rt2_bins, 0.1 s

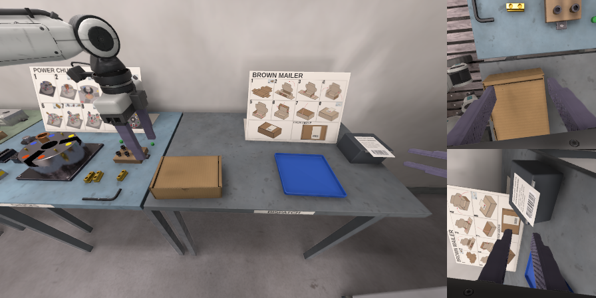R 405 -600 134, 86 26 -43, -46 8 -88, 30. L 505 192 162, -1 0 -100, 100 -7 -1, 80. Base. Head -5 43. Camera 152 -8 457, 73 -7 -68, -9 -100 0

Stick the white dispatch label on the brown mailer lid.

0 129 128 127 128 128 128 196 128 128 128 128 128 128 95 128 128 128 128 128
